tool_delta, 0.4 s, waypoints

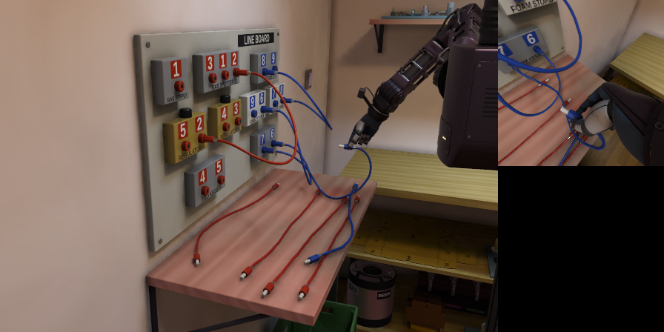R 311 370 1383, -52 79 -33, -2 37 93, 3, tips 15 28 105, 13 50 105, 5 38 53, -9 37 47, -18 35 43. Base. Camera 547, 0 30 95, 100 0 0

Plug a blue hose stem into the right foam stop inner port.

R537545450495504518497t500514496i502486495m500500500r500500500l501499500 B500500500
